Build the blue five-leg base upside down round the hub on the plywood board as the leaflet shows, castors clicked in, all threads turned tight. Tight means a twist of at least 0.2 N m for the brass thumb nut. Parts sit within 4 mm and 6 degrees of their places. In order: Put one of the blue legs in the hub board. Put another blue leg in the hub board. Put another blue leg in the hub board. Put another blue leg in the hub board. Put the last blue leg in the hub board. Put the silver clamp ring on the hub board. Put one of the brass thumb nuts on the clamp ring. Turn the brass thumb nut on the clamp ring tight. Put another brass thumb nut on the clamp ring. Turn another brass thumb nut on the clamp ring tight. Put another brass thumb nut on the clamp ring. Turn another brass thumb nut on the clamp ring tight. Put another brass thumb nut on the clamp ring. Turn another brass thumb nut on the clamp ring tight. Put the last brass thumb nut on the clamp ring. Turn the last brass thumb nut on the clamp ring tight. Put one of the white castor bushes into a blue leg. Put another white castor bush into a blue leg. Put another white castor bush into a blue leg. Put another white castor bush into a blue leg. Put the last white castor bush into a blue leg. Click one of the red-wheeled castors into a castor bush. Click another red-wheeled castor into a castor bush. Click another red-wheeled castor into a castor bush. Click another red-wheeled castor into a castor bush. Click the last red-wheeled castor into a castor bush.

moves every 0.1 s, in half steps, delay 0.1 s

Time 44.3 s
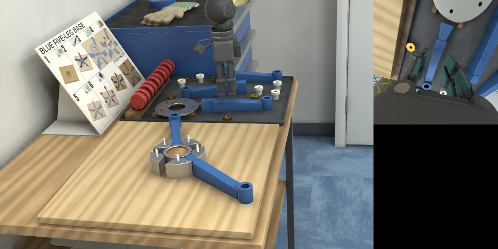C525 R516644621500600499513501599040e613535668

R501498498502502501500
hold
R498498496500500500500
hold
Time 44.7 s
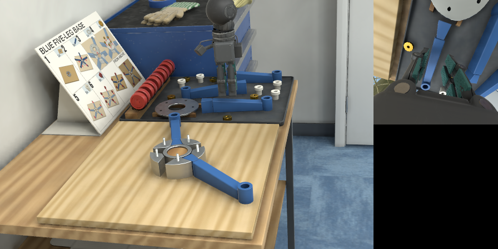C525 R516644621500600500514500599040e614535668

hold
hold
R502510494501498498500
R503522492
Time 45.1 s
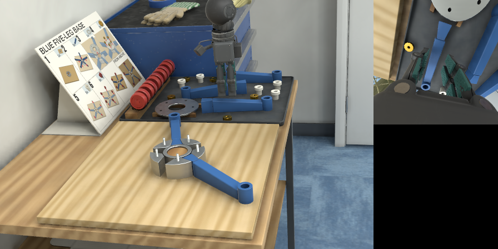C525 R516644621500600500514500599040e614535668

R502538494e485512498
R502546497e484518499
R501540498
R500526500
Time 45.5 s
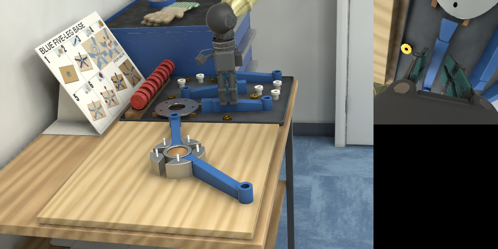C525 R516652620501600500513500599040e610537667

R500512500
hold
R501500498
hold
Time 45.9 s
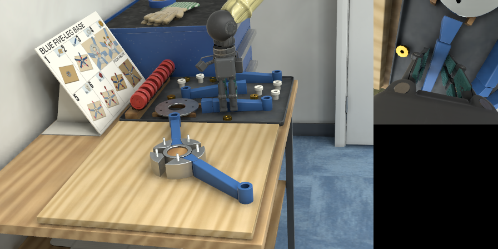C525 R516655620501600500513500599040e608538667

R501500498500498500460
R500498500
hold
hold
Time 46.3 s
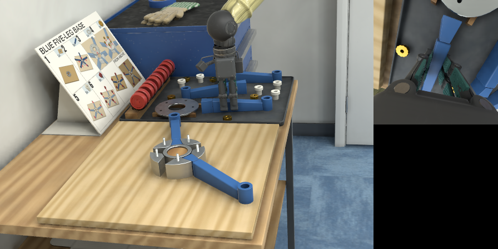C525 R516656620501600500512500599025e608538667

R499496497
R499476497
R500454496
R499438483e516482501
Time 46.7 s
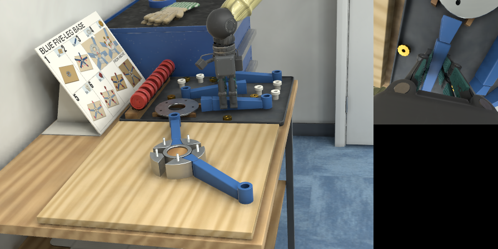C525 R516653620500600500512500599025e609537667

R496430465e506474494
R491430433500492500500e481462481
R488436403500482500500e459458472
R489446387500476500500e444458462
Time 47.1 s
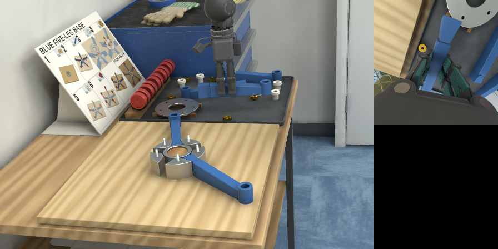C525 R515638610500600500508500600025e610531666

R488454384500474500500e438458456
R488460381500474500500e434464454
R487466378498472499500
R486476376498472499500
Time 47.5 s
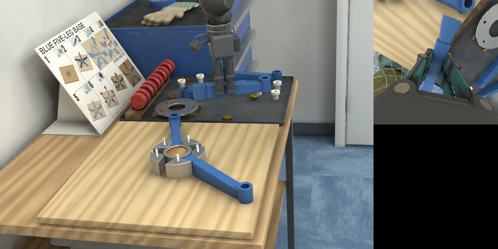C525 R512629584500600501488499599025e596522657

R487488374498472499500e418474434
R488506377499474502500e417490433
R488526388497478501500e418502434
R491546416497486501500e430514446
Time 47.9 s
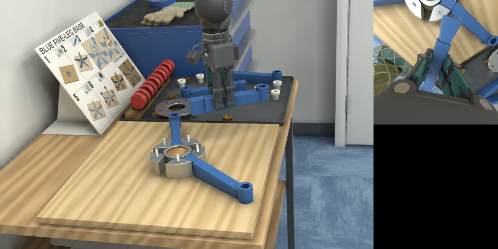C525 R509628558500600501469499595025e579516642

R495558445e445522460
R498552473e464522478
R499536490e482518491
R500516500
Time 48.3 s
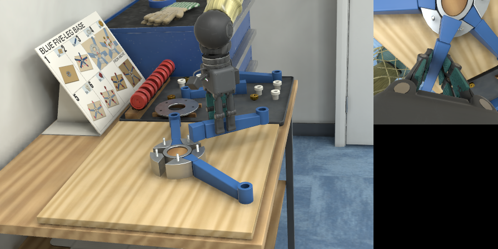C525 R508639547500600500465500594025e566519633

hold
R500500500
hold
hold
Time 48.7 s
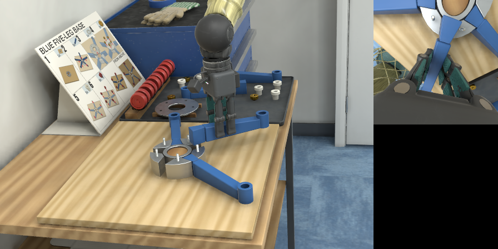C525 R508640547499600500465500594025e565521633

hold
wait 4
R502498501
hold
hold
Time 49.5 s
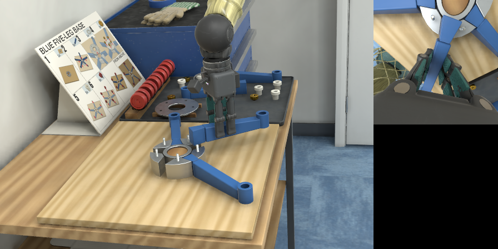C525 R508640548499600500465500594025e565521633

hold
R498500499
R496502500501498498500
R497504501
R497506501
